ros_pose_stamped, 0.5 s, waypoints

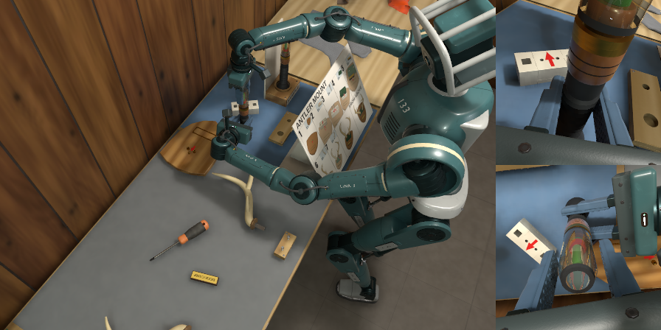R 589 -22 204, -1 0 -100, 11 99 0, 42. L 588 -30 81, -10 -94 -33, -99 11 0, 30. Base. Camera 294 907 1187, 17 -55 -82, -96 -27 -1
right_pose: {position: {x: 0.5890, y: -0.0217, z: 0.2042}, orientation: {x: -0.054, y: -0.999, z: -0.002, w: 0.003}}
right_gripper: {position: 0.0423}
left_pose: {position: {x: 0.5883, y: -0.0300, z: 0.0814}, orientation: {x: 0.546, y: -0.606, z: 0.386, w: 0.430}}
left_gripper: {position: 0.0295}
base: {forward: 0.0000, left: 0.0000, turn_left: 0.000}

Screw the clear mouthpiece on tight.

right_pose: {position: {x: 0.5891, y: -0.0221, z: 0.2042}, orientation: {x: -0.055, y: -0.998, z: -0.002, w: 0.003}}
right_gripper: {position: 0.0003}
left_pose: {position: {x: 0.5883, y: -0.0302, z: 0.0812}, orientation: {x: 0.546, y: -0.606, z: 0.386, w: 0.431}}
left_gripper: {position: 0.0005}
